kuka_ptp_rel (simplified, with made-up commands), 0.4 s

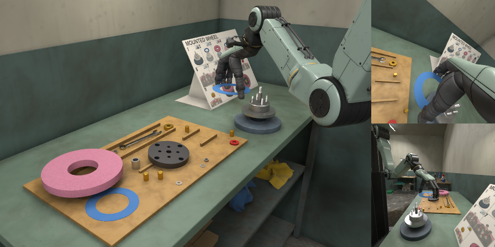R joints 17 14 103 4 -79 -5, 647 -144 164, 2 0 -100, 98 -20 2, 115, tips 19 -14 147, 28 126 149, 5 126 150, -16 121 145. Torso joints 789. Base. Camera -116 556 493, 75 -52 -41, -57 -82 0

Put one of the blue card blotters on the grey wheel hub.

PTP_REL {A1 10.28, A2 4.18, A3 -4.11, A4 6.15, A5 -0.99, A6 -9.15}
